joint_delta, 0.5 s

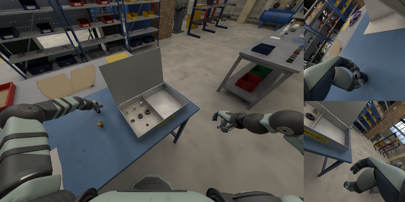R joints 164 91 32 135 75 16 -48, 401 -348 200, 1 0 -100, 100 -1 1, 31, tips 12 17 105, 20 61 105, 6 61 105, -8 34 55. L joints 103 43 30 69 21 5 -34, 611 431 38, 0 0 -100, -94 -34 0, 23, tips 13 -20 104, 20 -54 105, 6 -57 105, -8 -34 51. Torso joints 805. Base. Head 0 49. Camera 133 0 685, 66 0 -75, 0 -100 0

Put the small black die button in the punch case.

R502503502501504499500499t500500500i500500500r500500500 L571514494543546496493485t500488497i499505499m499506498r500499497 B500500500
